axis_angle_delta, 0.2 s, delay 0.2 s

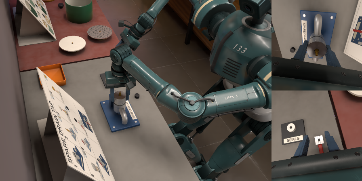R 415 -390 846, 65 1 -76, 2 -100 0, 44. L 502 -75 879, 0 0 -100, 99 -15 0, 47. Base. Camera 776 726 1715, -28 -67 -68, -94 34 6

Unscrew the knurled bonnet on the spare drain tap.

right position: 0.0 0.0 0.0; rotation: 0.98 -0.03 0.18 0.1
left position: 0.1 0.0 0.4; rotation: 0.00 0.00 1.00 23.6; gripper: 3.8
base: 0.0 0.0 0.0
